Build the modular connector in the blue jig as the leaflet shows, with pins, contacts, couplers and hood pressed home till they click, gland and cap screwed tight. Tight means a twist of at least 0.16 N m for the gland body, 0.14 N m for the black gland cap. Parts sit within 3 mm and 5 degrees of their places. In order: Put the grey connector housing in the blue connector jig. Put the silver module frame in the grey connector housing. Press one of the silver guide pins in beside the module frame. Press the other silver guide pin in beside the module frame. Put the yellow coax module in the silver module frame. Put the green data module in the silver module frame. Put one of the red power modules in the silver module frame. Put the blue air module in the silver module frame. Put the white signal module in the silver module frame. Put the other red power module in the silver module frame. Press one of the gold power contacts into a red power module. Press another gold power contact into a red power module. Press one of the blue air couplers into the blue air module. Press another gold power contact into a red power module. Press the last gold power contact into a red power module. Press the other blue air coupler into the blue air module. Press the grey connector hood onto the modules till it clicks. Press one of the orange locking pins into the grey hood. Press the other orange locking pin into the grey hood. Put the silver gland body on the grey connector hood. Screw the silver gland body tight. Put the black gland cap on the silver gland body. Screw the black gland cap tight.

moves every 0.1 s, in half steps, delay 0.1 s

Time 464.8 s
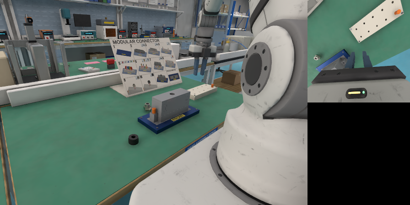C525 R558551449500600500596500529023e551440373

R575500584500456500500
R575502584500456500500
R573504583502456500500
R570504581502458500500
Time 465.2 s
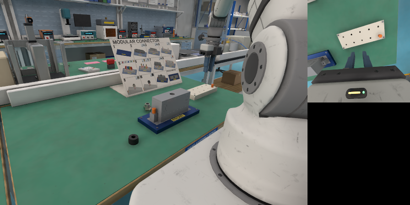C525 R574551467499600500582500558023e559454383

R567510576502460498500
R562520569502464498500
R543536550502474500500
R527552531502484500500
